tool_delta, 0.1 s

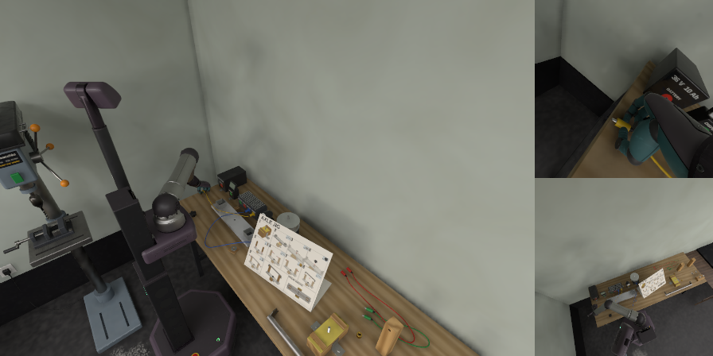R -498 1232 1598, -5 100 5, 68 0 73, 0, tips 18 35 105, 19 57 108, 7 44 64, -10 42 57, -22 41 51. Base. Camera 1229, -2 57 82, 100 3 0

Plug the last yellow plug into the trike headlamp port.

R500500497500500500499t503520487i505479485m500501499r500500500l500500500 B500500500
